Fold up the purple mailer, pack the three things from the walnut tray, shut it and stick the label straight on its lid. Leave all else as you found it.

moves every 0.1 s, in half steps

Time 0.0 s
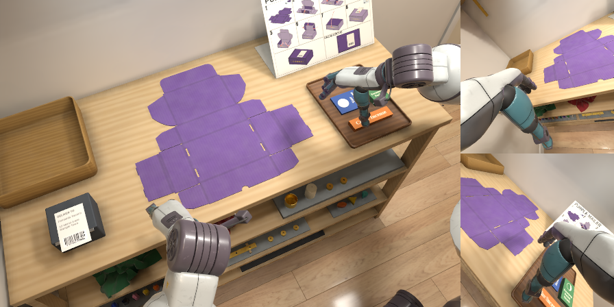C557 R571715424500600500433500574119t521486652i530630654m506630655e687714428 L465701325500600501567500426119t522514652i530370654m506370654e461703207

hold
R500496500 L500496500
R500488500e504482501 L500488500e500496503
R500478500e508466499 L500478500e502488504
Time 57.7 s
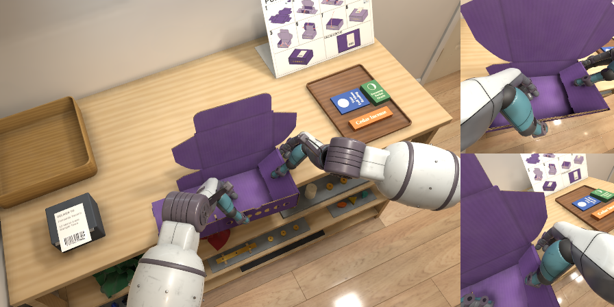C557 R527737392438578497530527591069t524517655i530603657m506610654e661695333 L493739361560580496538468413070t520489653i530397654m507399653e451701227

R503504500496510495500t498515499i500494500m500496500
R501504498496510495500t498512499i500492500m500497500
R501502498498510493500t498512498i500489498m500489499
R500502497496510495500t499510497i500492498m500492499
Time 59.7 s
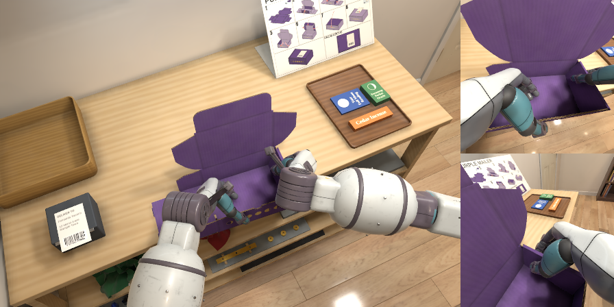C557 R527740390460581542584514553021t524544654i530582654m506589655e635704329 L493739361560580496538468413070t520489653i530397654m507399653e451700227

R482532504524542491500t500502499i500497499m499500500e411528469
R481530506526538492500t500501499m500499500e413534456
R488522503516524495500t500500499i500497499e442526464
R494510501507510498500t500499500i500497499
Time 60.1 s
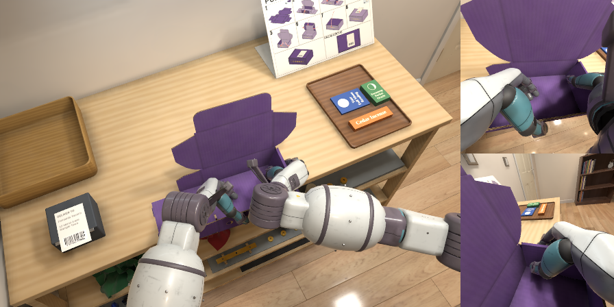C557 R525744391475576560594504535023t525542653i530583654m506589655e620709322 L493739361560580496538468413070t521489653i530397654m507399653e451701227

Rt499498500
Ri500497499
R496504502t500498501
Ri500498500
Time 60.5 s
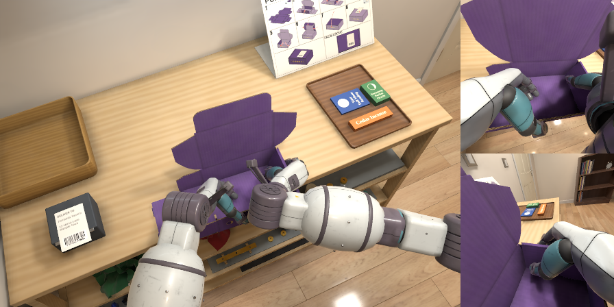C557 R525744391475576561594503534026t524540654i530583654m506589655e619709322 L493739361560580496538468413070t521489653i530397654m507399653e451701227

Rt500499500i500498500
hold
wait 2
Rt500501500
hold
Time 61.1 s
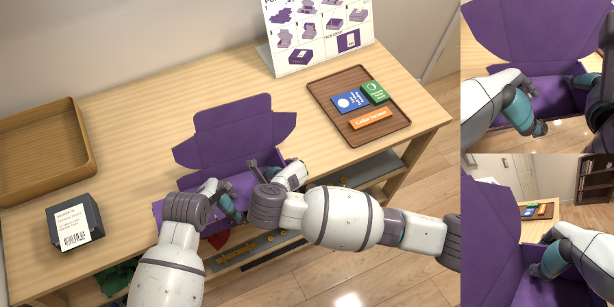C557 R525744391475576561594503534028t525537654i530584655m506589655e619709322 L493739361560580496538468413070t521489653i530397654m507399653e451701227

Ri500498500
hold
R499504502
hold
hold
hold
Rt500502500i499498499
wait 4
Rt499501500
